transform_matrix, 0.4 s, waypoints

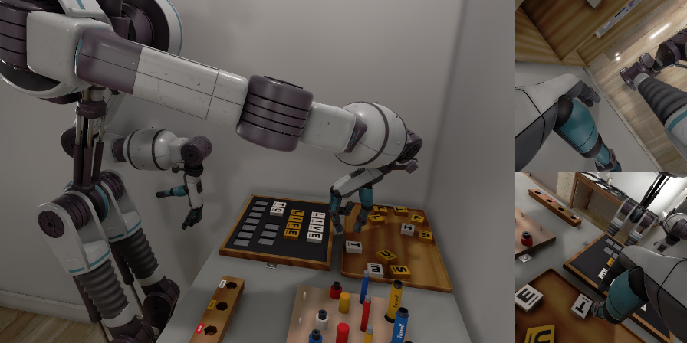R 652 49 885, 1 -10 -100, -98 -19 1, 12, tips 21 35 153, 23 81 155, 9 54 93. L 62 233 768, -77 10 -63, -63 -2 78, 119, tips 21 14 152, 30 -130 154, 6 -130 154. Base. Camera 603 -848 1374, -20 91 -36, 98 22 1
right matrix: 0.187 -0.982 0.013 0.652 -0.977 -0.188 -0.098 0.049 0.099 0.006 -0.995 0.885; gripper: 0.012; thumb: 0.021 0.035 0.153; index: 0.023 0.081 0.155; middle: 0.009 0.054 0.093
left matrix: -0.068 -0.630 -0.774 0.062 -0.995 -0.017 0.102 0.233 -0.077 0.776 -0.625 0.768; gripper: 0.119; thumb: 0.021 0.014 0.152; index: 0.030 -0.130 0.154; middle: 0.006 -0.130 0.154
base: 0.000 0.000 0.000

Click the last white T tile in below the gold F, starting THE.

right matrix: 0.043 -0.999 0.005 0.675 -0.993 -0.043 -0.107 0.035 0.108 -0.001 -0.994 0.872; gripper: 0.013; thumb: 0.022 0.034 0.153; middle: 0.008 0.054 0.092
left matrix: -0.068 -0.630 -0.774 0.061 -0.995 -0.017 0.101 0.233 -0.077 0.777 -0.625 0.768; thumb: 0.021 0.013 0.152
